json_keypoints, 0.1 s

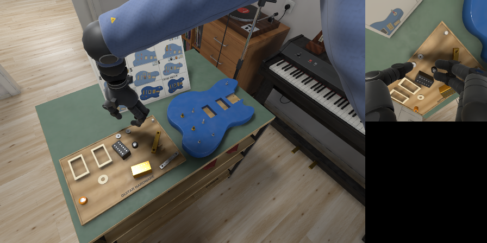R 798 54 108, 0 0 -100, -68 -73 1, 47, tips 0 -42 169, 15 28 160, -15 28 160. Base. Camera 328 86 699, 51 -30 -81, -44 -90 5
{"arm": {"points": [798.8, 54.6, 228.2, 821.1, 78.7, 107.9, 775.4, 29.4, 108.4], "thumb": [0.0, -41.7, 168.8], "index": [15.2, 28.0, 160.4], "middle": [-15.2, 28.0, 160.4]}, "base": [0.0, 0.0, 0.000]}

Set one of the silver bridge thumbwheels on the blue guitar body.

{"arm": {"points": [805.9, 66.6, 193.3, 818.6, 89.5, 73.2, 794.3, 42.6, 73.3], "thumb": [0.0, -30.8, 158.7], "index": [15.2, 22.7, 160.2], "middle": [-15.2, 22.7, 160.2]}, "base": [0.0, 0.1, 0.000]}
